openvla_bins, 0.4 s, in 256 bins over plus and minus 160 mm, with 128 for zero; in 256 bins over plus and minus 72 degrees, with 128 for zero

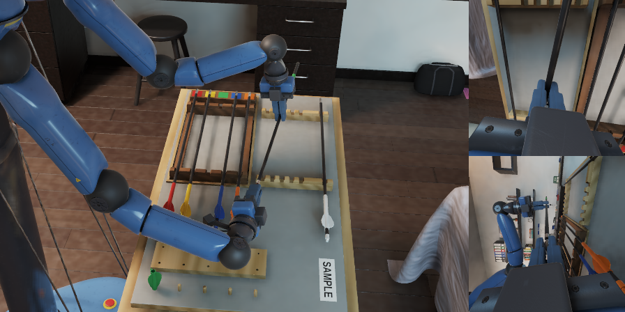R 53 90 1617, 24 -59 77, 21 81 55, 7. L 138 -120 1894, 13 81 57, -96 -3 27, 8. Base. Camera 1229, 1 -79 -61

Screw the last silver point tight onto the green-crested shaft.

129 124 133 121 144 107 1 128 128 128 128 128 128 0 128 128 128
